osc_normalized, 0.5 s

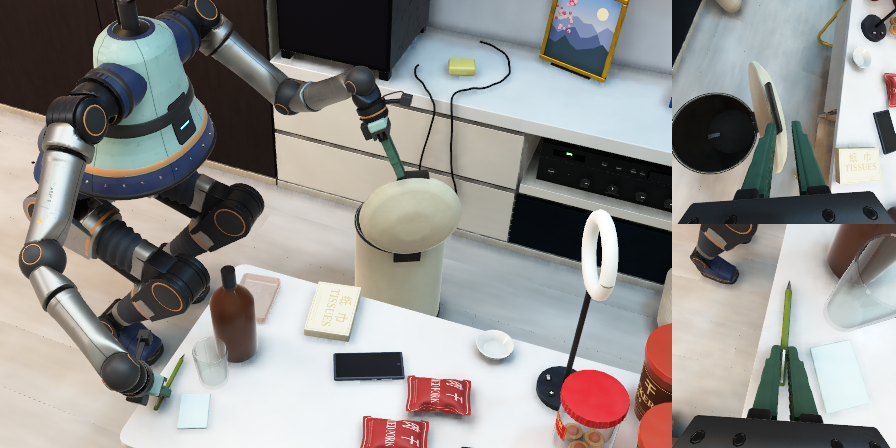R 343 -488 438, -8 49 -87, 99 14 0, 9. L 606 162 625, 49 -11 -87, 30 -91 28, 19. Camera 1120 -1350 1857, -31 69 -66, 92 40 -1

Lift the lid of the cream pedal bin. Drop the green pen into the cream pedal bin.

[-0.074, 0.134, 0.347, 0.006, -0.021, 0.013, 1.00, -0.237, 0.018, 0.219, 0.031, -0.019, -0.082, 0.14]
